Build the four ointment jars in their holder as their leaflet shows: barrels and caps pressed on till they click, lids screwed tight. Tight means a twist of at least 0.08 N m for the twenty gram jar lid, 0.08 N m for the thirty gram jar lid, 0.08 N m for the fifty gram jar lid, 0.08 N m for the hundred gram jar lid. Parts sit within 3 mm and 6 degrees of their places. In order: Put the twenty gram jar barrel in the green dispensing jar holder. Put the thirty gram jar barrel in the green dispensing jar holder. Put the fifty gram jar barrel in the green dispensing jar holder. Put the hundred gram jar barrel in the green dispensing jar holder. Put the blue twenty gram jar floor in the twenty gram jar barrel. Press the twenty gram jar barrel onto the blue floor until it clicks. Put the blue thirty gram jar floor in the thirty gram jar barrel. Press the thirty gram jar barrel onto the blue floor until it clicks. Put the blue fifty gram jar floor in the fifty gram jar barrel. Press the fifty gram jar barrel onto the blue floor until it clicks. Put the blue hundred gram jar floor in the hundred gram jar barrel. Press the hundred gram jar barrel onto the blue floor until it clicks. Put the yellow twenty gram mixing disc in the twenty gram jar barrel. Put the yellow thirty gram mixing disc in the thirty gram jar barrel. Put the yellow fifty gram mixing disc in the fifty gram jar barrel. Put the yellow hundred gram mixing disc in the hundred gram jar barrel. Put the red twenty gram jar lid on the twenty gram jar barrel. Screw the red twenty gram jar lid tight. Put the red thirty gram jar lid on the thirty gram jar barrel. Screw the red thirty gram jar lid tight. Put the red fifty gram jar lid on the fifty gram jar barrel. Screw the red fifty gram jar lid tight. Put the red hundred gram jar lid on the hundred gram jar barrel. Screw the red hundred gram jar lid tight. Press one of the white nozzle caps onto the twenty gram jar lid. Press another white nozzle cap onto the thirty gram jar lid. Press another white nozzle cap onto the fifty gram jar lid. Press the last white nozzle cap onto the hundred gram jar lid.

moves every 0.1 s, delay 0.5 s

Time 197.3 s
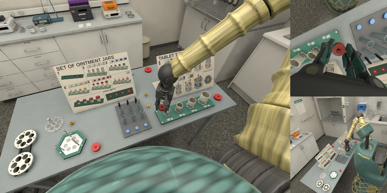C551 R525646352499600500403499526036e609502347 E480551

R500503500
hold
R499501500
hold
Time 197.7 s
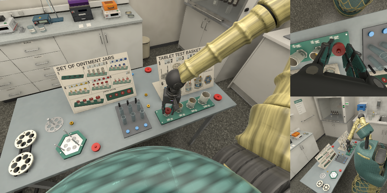C551 R531652351500600500401500514036e613506347 E480551

hold
hold
hold
hold
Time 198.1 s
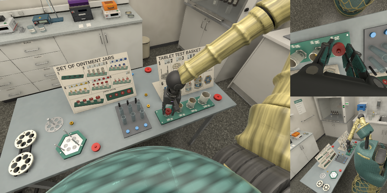C551 R531653351500600500401500514036e612506348 E480551

hold
R499500499
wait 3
R500501501502500500500
R500503503503500499500
R500503506504499499500
R500503508505500499500
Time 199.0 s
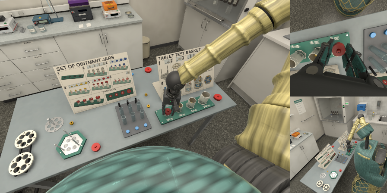C551 R531653351500600500401500514036e612506348 E480551

R500503508506500499500
R500503507506500499500
R500502506505500500500
R500502504504500500500
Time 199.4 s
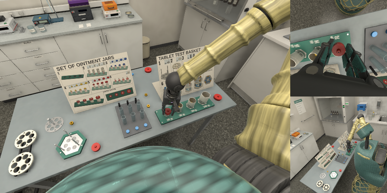C551 R531654353500600503401500513036e611506349 E480551

R500504502
R499504501
R499502502e502504501
R500501503
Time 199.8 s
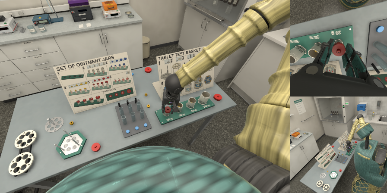C551 R531656356501599512401500514036e610508350 E480551

R501501503496500501500
R500502502492500501500
R499502501491500501500
R499502501493500501500
